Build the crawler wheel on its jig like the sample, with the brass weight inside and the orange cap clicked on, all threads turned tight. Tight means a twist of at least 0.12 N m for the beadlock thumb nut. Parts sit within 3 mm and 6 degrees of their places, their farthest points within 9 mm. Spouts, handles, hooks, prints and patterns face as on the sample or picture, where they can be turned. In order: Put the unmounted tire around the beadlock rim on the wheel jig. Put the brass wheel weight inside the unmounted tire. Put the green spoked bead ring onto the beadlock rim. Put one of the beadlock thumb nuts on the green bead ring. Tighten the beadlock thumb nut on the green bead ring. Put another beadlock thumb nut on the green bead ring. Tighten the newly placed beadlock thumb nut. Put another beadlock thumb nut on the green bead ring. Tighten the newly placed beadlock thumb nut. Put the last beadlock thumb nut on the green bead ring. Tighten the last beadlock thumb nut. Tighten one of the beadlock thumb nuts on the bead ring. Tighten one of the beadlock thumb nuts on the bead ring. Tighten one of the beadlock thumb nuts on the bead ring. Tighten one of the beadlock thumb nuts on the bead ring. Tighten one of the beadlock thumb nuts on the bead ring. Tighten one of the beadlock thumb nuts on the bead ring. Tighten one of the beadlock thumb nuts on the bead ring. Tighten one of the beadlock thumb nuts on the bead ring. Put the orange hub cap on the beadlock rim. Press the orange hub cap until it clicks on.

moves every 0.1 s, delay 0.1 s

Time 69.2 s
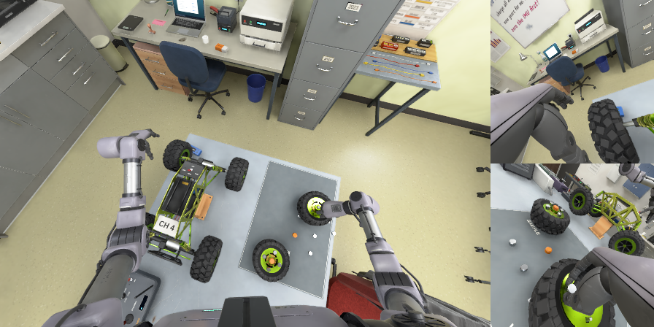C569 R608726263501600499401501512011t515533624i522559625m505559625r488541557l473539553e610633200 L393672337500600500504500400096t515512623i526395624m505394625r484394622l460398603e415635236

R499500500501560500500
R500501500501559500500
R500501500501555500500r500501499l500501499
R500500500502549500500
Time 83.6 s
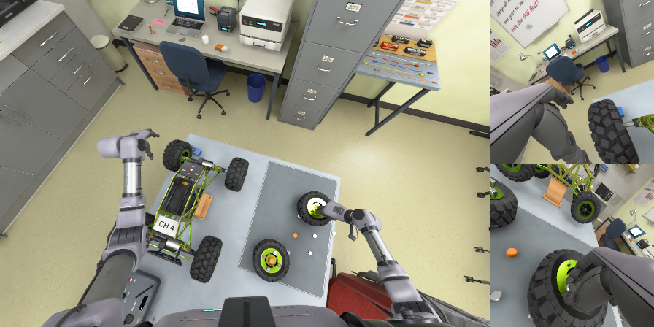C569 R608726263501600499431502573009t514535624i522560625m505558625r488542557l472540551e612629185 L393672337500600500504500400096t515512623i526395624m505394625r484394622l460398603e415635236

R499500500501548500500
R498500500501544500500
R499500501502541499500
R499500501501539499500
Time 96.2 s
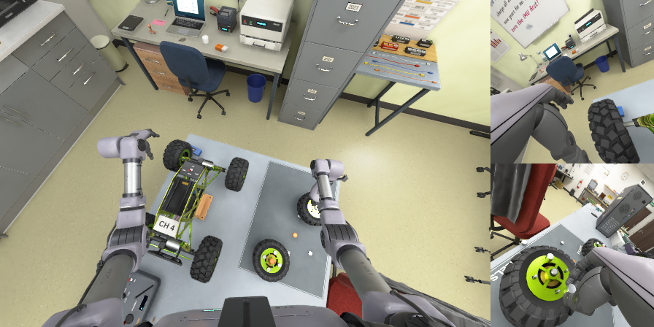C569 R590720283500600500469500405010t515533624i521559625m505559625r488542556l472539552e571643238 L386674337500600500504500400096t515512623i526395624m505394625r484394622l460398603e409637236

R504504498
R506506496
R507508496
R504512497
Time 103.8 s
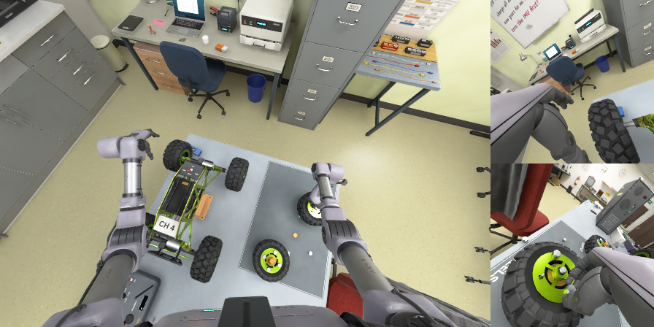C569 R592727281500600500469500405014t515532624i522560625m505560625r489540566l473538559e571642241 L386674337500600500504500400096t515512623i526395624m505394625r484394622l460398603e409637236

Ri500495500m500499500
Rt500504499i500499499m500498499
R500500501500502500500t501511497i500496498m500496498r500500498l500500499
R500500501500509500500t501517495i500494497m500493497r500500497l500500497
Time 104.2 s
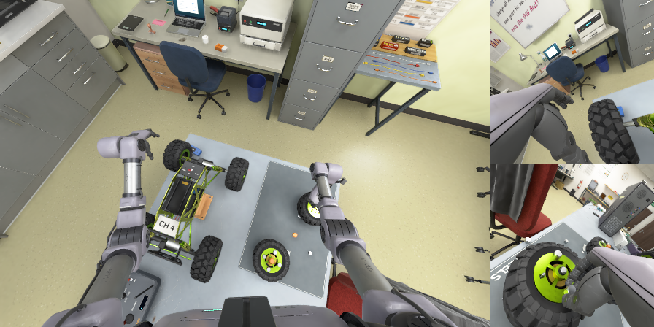C569 R592727281500600500469500405012t515532624i521559625m505560625r489540565l473538559e571642242 L386674337500600500504500400096t515512623i526395624m505394625r484394622l460398603e409637236

R500500500500520500500t501512497i500494498m500494497
R500500499500537500500r500500497
R500500499500551500500t501510497r500500497l500500498
R500500499500558500500t501512496i499493498l500500498
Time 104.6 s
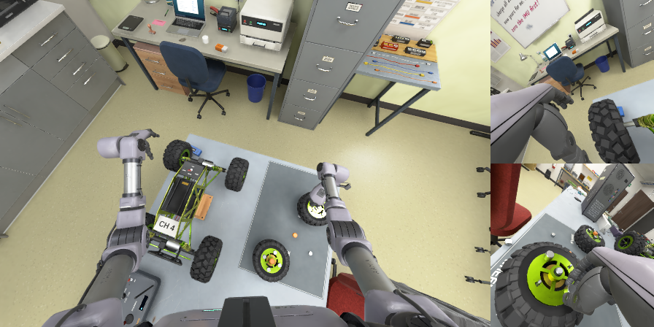C569 R592728281501600500430500429010t515533624i521558625m505559625r489540561l473538556e579641238 L386674337500600500504500400096t515512623i526395624m505394625r484394622l460398603e409637236

R500500499501559500500t502514496m500493497r500500497l500500498
R500500499501558501500t502515495i499492497m500492497l500501498
R500500499501559501500r500501497l500501498
R499500500501560501500l500501498
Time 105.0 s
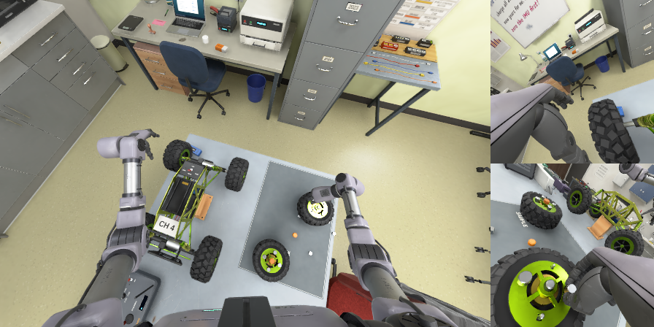C569 R592728281501600499400501503010t515534624i521558625m505559625r488541558l473539553e592641218 L386674337500600500504500400096t515512623i526395624m505394625r484394622l460398603e409637236

R499500500501560500500r500501498l500501498
R499500500501559500500
R500500500501558500500
R500501499501555500500r500502499l500501499
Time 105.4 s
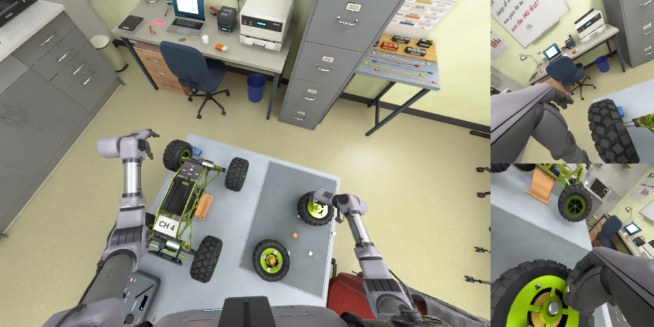C569 R591728281500600498435501576010t515534624i521558625m505559625r488541556l472539551e594641196 L386674337500600500504500400096t515512623i526395624m505394625r484394622l460398603e409637236

R500501500501551499500
R500500500501549499500
R500500500501547499500
R500500500501545498500
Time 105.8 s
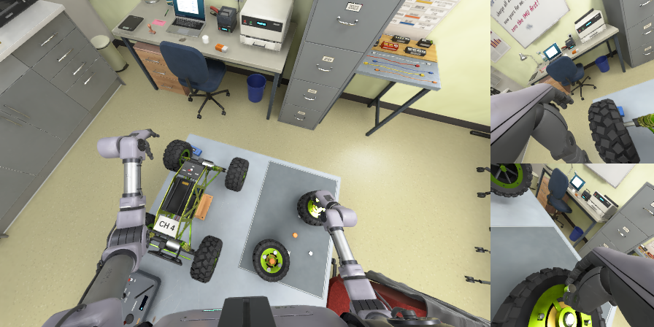C569 R591728282499600499500501600010t515534624i521559625m505559625r488543555l472540551e580645186 L386674337500600500504500400096t515512623i526395624m505394625r484394622l460398603e409637236

R499500500501545498500
R500500500500546498500
R500500500500550499500
R500501501500555499500
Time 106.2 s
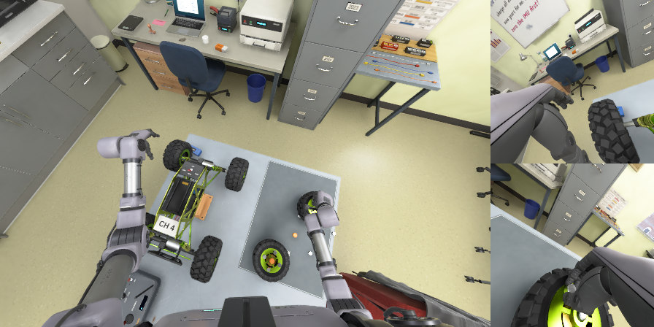C569 R591728282499600500561501579010t515534624i521558625m505559625r488543555l472540551e566649187 L386674337500600500504500400096t515512623i526395624m505394625r484394622l460398603e409637236

R501500500500558499500
R501500500499559499500
R501500500499560499500
R501500500499560499500
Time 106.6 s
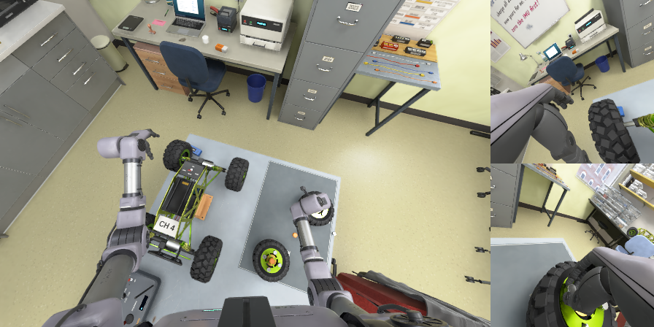C569 R592728282499600501600501510010t515534624i521558625m505559625r488543555l472540551e556652203 L386674337500600500504500400096t515512623i526395624m505394625r484394622l460398603e409637236

R501500500499559499500
R501500500499559500500
R501500500499559500500
R501500500499559500500i499493498
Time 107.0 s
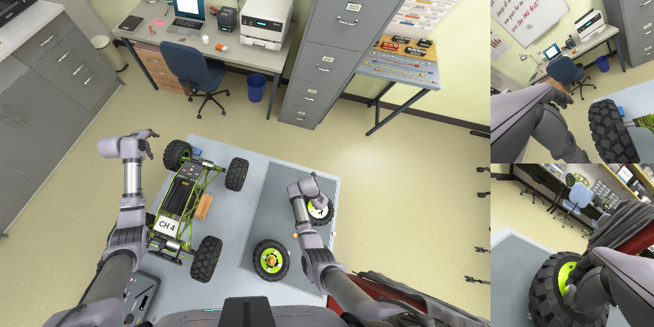C569 R592728282500600501574501432010t515534624i521558625m505559625r488543555l472540551e557649225 L386674337500600500504500400096t515512623i526395624m505394625r484394622l460398603e409637236

R500500499499549501500t501507498i500497499m500497498
R500500500499535501500t501500500i500501500m500499500
R500499500499515501500t500499500m500501500
R500499500499495501500m500499500
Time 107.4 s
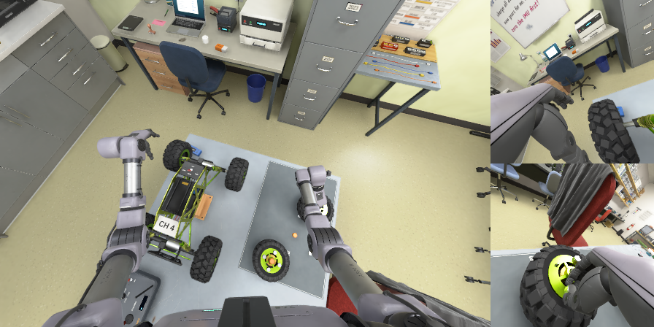C569 R598726281500600500532500405013t515532624i522560625m505560625r488543555l472540551e567644235 L393672337500600500504500400096t515512623i526395624m505394625r484394622l460398603e415635236

R500499500500474500500m500499500
R499499500500455500500t500500499i500501500m500500499
R498499500500445500500t500496500i500504500m500504499
R499498500500441500500t500494500i501507500m500508499r500498504l500498503
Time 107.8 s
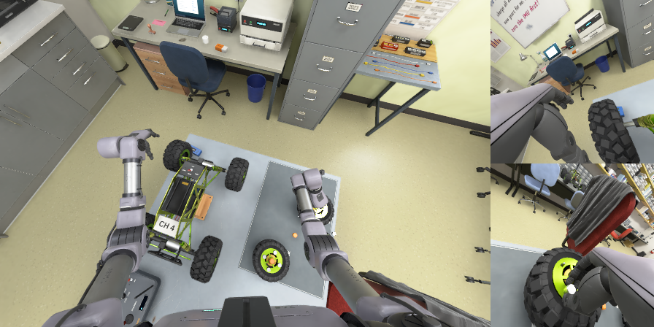C569 R592727282500600500575500434015t515531624i522561625m505561625r488543555l472540551e556649225 L386674337500600500504500400096t515512623i526395624m505394625r484394622l460398603e409637236

R500498500500440500500t500494501i501507500m500508500r500499505l501497505
R499498499501439500500t500498500i500504500m500504500r500499505l501498507
R499499499501441500500i500501500m500500501r500499506
R499499499501440500500t500501500l500500504
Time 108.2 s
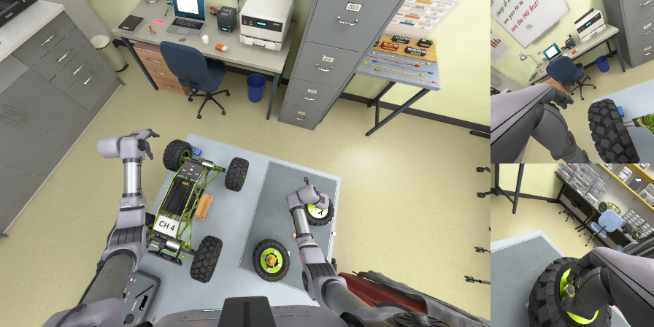C569 R591727282500600499599501511026t515526624i522568625m505568625r488542561l473538557e556652203 L386674337500600500504500400096t515512623i526395624m505394625r484394622l460398603e409637236

R500500500501441500500r500499504
R500500499501441500500r500499502
R500500499501443500500
R500499499501447501500
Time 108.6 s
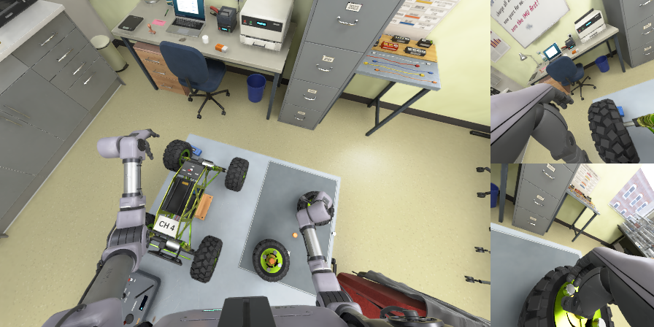C569 R591727281501600499560501580025t515527624i522567625m505567626r489540566l473537559e566649187 L386674337500600500504500400096t515512623i526395624m505394625r484394622l460398603e409637236

R500499500501449501500
R501499500501452501500
R501500500501453501500
R501499500500454501500
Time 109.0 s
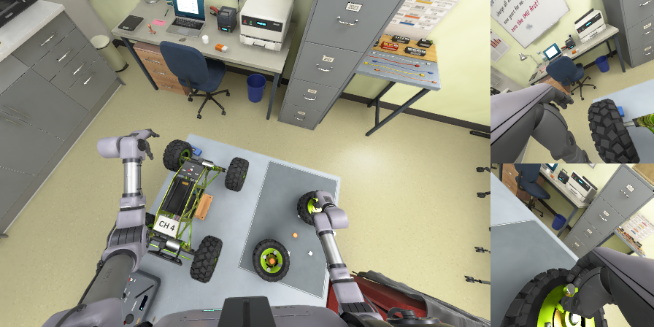C569 R591727281501600499496501600025t515527624i522567625m505567626r489540566l473537559e580645185 L386674337500600500504500400096t515512623i526395624m505394625r484394622l460398603e409637236

R500499501500452501500
R500499500500449501500
R501499500500445502500
R501498500499443502500
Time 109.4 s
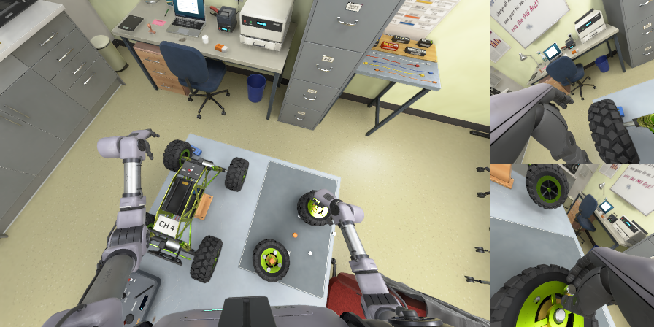C569 R591727281502600500433501574023t515529624i522567625m505567626r489540566l473537559e595640195 L386674337500600500504500400096t515512623i526395624m505394625r484394622l460398603e409637236

R501498501499441501500t500497501
R500499501499440501500
R500500501499441502500
R500500501499440501500
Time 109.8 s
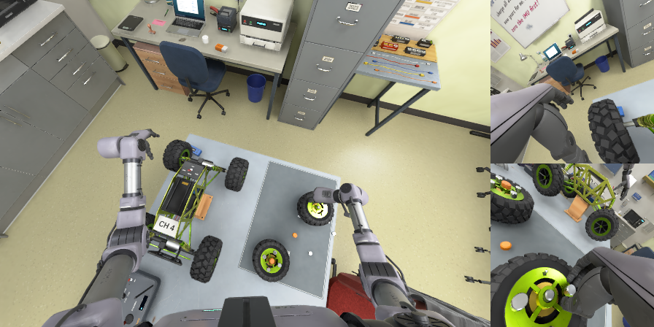C569 R592727281501600501400501500026t515526625i522567625m505567626r489540566l473537559e592641217 L386674337500600500504500400096t515512623i526395624m505394625r484394622l460398603e409637236

R500500501499441500500t500501500
R499500501499440500500t500504500i500499501m500497500
R499500501498441500500t500507500i500496501m500494500
R499501501498445500500i500495500
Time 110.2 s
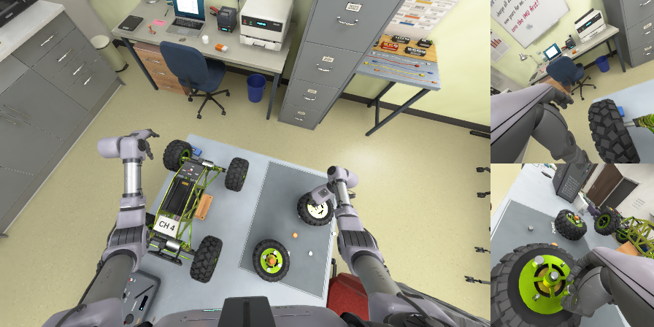C569 R592727281500600501432501427021t515529625i522566626m505564626r489540566l473537559e579641237 L386674337500600500504500400096t515512623i526395624m505394625r484394622l460398603e409637236

R499501501499457500500t500506500i499493500m500494500
R500501500499474499500t500501499i499493499m500494499
R500500499499488499500i499494500m500494500
Rt500504498i500498499m500499499
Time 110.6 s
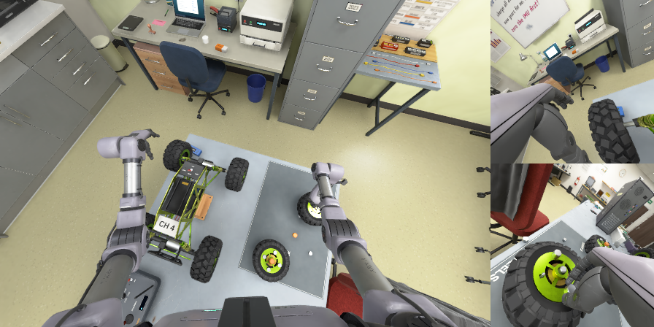C569 R592728281500600500469500405013t515531625i522559626m505558626r489540566l473537559e571642242 L386674337500600500504500400096t515512623i526395624m505394625r484394622l460398603e409637236

Rt500512497i500497498m500498498r500500499l500500499
Rt501519495i500494498m500495497r500500497l500500497
R500500500t501520494i499492498m500493497
Rt501514496i499494498m500494497r500500497
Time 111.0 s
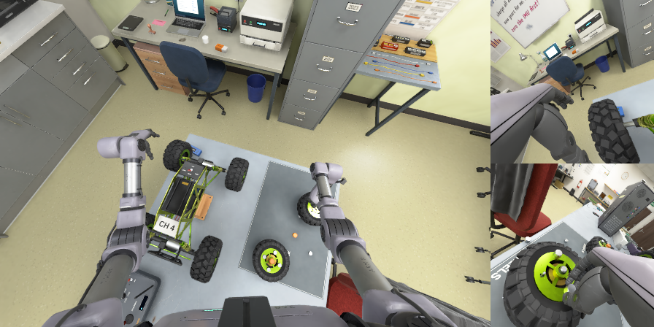C569 R592728282500600500469500405010t515534624i522560626m505559625r489540563l473538557e571641242 L386674337500600500504500400096t515512623i526395624m505394625r484394622l460398603e409637236

R500500499500505500500t501513496r500500497l500500498
R500500499500514500500l500500498
R500500499500530500500m500494498r500500497l500500498
R500500499500546500500r500501497l500501498
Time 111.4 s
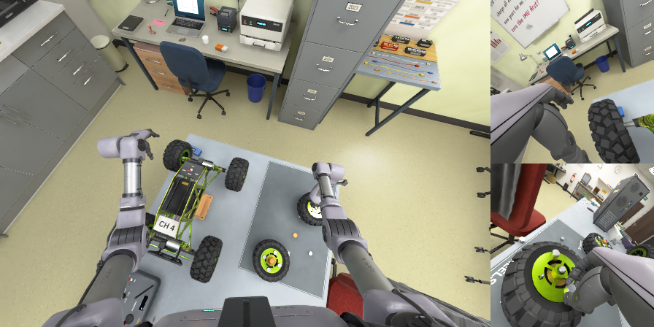C569 R592728282500600500450500413010t515534624i522560625m505559625r489540560l473537555e574641241 L386674337500600500504500400096t515512623i526395624m505394625r484394622l460398603e409637236

R500500499500555500500t502514496i499493498l500501498
R500501499500558500500t502516495i499492498m500492497r500501498l500501498
R500500499501560501500t502518494i499491497m500491496r500501498l500501498
R499500499501561501500
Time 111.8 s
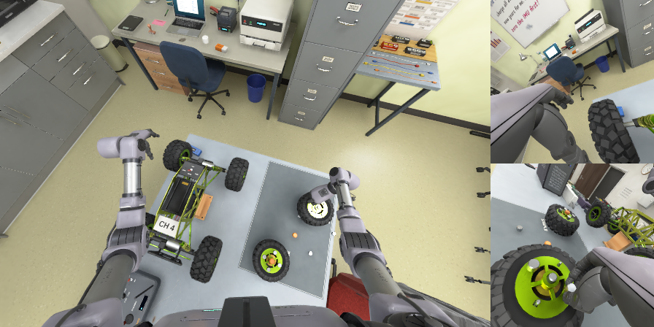C569 R592728281501600500403501475010t515535624i522560626m505559625r488541557l473539552e588642226 L386674337500600500504500400096t515512623i526395624m505394625r484394622l460398603e409637236

R499500499501559501500r500501499l500501499
R499500499501559500500r500501499l500501499
R499501500501560500500
R499501500501560500500
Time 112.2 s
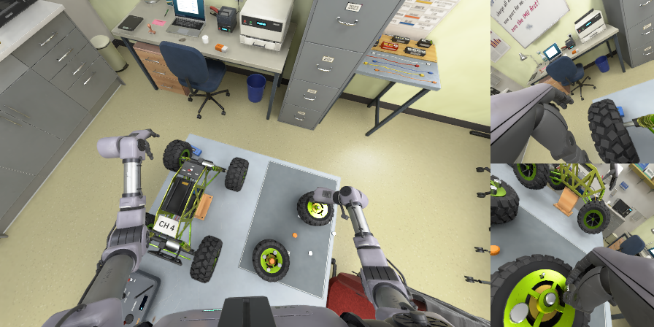C569 R592728281501600499416501555009t515534624i522559625m505559625r488543556l472540551e596641202 L386674337500600500504500400096t515512623i526395624m505394625r484394622l460398603e409637236

R499501500501556500500
R499501500502553500500
R499501500502550499500
R499500500501548499500
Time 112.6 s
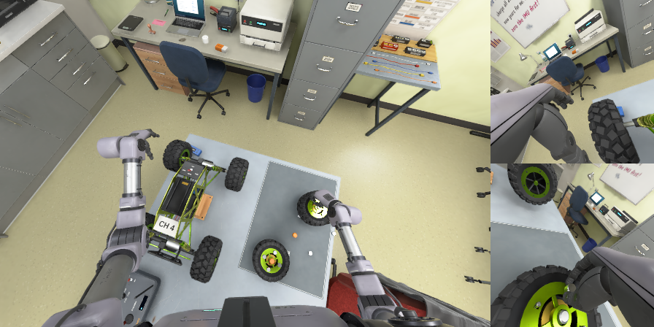C569 R591728281500600499477501597009t515535624i522560625m505559625r488543556l472540551e586643187 L386674337500600500504500400096t515512623i526395624m505394625r484394622l460398603e409637236

R499500501501546499500
R499501501501546499500
R499500501501547499500
R499501501500548499500
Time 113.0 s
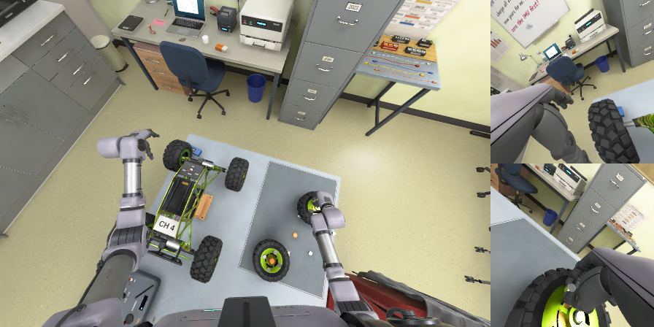C569 R591728282499600500541501591009t515535624i522560625m505559625r488543556l472540551e571648185 L386674337500600500504500400096t515512623i526395624m505394625r484394622l460398603e409637236

R500501501500552499500
R500500501500556499500
R500500501500559499500
R501500501499559499500
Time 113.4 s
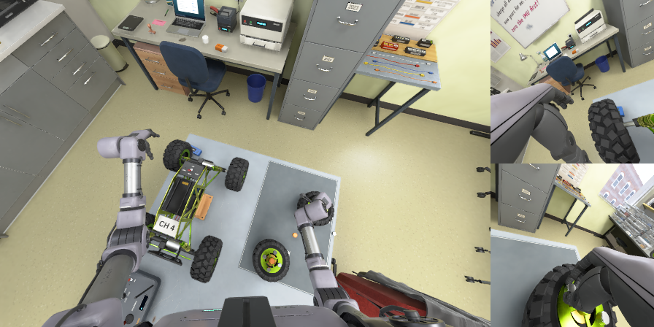C569 R591728282499600501593501538009t515534624i522559625m505558625r488543556l472540551e559651196 L386674337500600500504500400096t515512623i526395624m505394625r484394622l460398603e409637236

R501500501499559499500
R501500500499559499500
R501500500499559499500
R501500500498559500500
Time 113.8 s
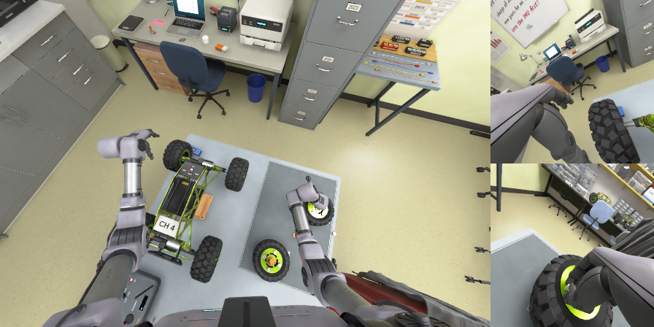C569 R592728282500600502590501457009t515534624i522559625m505558625r488543556l472540551e555651217 L386674337500600500504500400096t515512623i526395624m505394625r484394622l460398603e409637236

R501500500498560500500
R501500499499555500500t501512496i500494498m500495497
R500500499499541500500t500503500i500499500m500499500
R500500499499524500500t500499500i500501500m500501500
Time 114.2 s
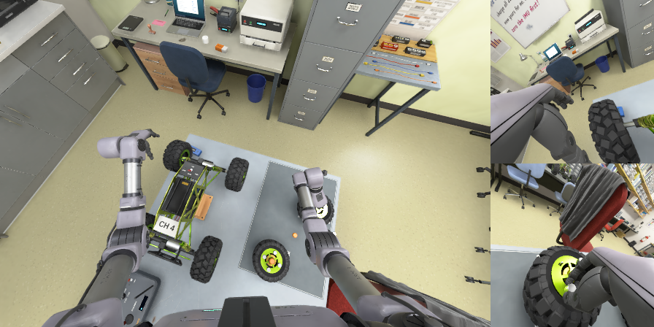C569 R592728282501600501538501408011t515534625i522559625m505559625r488543555l472540551e561646234 L386674337500600500504500400096t515512623i526395624m505394625r484394622l460398603e409637236

R500499499499503501500
R500499500499483501500m500499500
R499499500500462500500m500499500
R499499500500448500500t500499500i500502500m500502500
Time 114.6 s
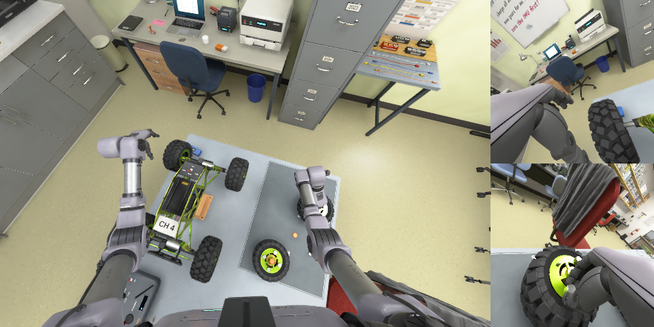C569 R592728282500600500554500416013t515532625i522561625m505560626r488543555l472540551e559648231 L386674337500600500504500400096t515512623i526395624m505394625r484394622l460398603e409637236

R499499499500441500500t500494499i501507500m500507499r500499502l500499502
R500498500500442499500t500493499i501508499m500509499r500499505l500499504
R500498500501441499500t500495500i501505500m500508500r500499506l501498505
R499498500501440500500t500499500i500501500m500504500r500499505l500498505
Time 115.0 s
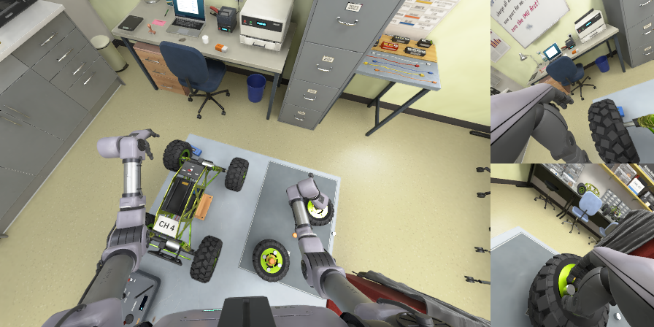C569 R592727282500600499598500482027t515526624i522568625m505568625r488542560l473539554e555652210 L386674337500600500504500400096t515512623i526395624m505394625r484394622l460398603e409637236

R499498500501441500500m500500501r500499505l500499504
R500498500501441500500m500498500r500499504l500500503
R499500499501439500500i500499500r500499503l500500502
R500500499501441501500m500499500
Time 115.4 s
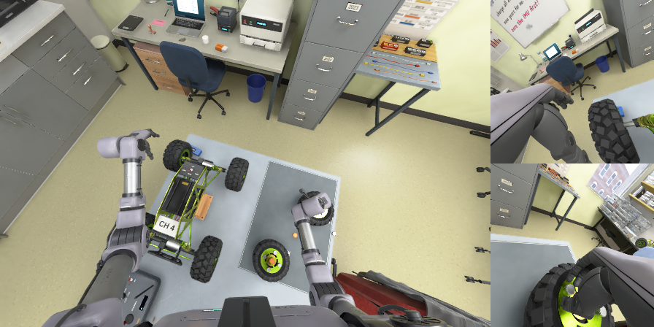C569 R591727282500600499579501561025t515527624i522567625m505567625r489540565l473538559e562650191 L386674337500600500504500400096t515512623i526395624m505394625r484394622l460398603e409637236

R500499500501446501500r500500501l500500501
R501498501501449501500
R501499500501452501500
R501499500501453501500
